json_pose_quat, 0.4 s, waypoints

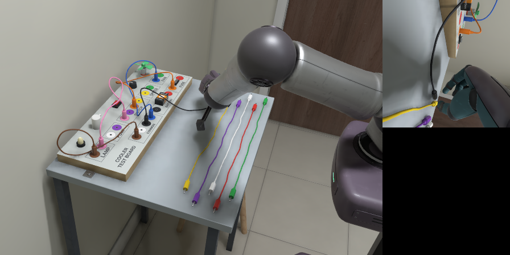R 495 -264 851, -37 -75 -55, 89 -45 1, 8, tips 15 31 124, 15 63 126, 6 43 75, -10 40 66, -21 40 59. Base. Camera 288 787 1534, 22 -76 -61, -94 -32 7
{"arm": {"position": [0.495, -0.264, 0.851], "rotation": [0.253, 0.751, 0.461, -0.399], "gripper": 0.008, "thumb": [0.015, 0.031, 0.124], "index": [0.015, 0.063, 0.126], "middle": [0.006, 0.043, 0.075], "ring": [-0.010, 0.040, 0.066], "little": [-0.021, 0.040, 0.059]}, "base": [0.000, 0.000, 0.000]}

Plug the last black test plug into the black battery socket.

{"arm": {"position": [0.496, -0.265, 0.829], "thumb": [0.015, 0.030, 0.125], "index": [0.015, 0.064, 0.126], "middle": [0.006, 0.044, 0.074]}}
